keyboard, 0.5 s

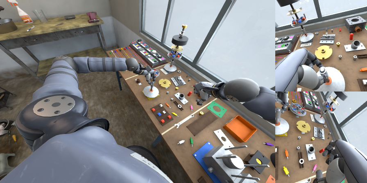R 313 411 280, 0 100 0, 18 0 98, 25, tips 16 19 106, 16 75 108, 6 43 74, -10 40 66, -22 39 59. L 104 478 452, 30 93 -23, -67 3 -74, 6, tips 16 -33 124, 16 -63 125, 6 -45 62, -10 -43 56, -22 -42 50. Base. Head 35 52. Camera 1385, 0 79 62, 100 0 0

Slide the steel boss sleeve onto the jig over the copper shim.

L> a1 f40 x6
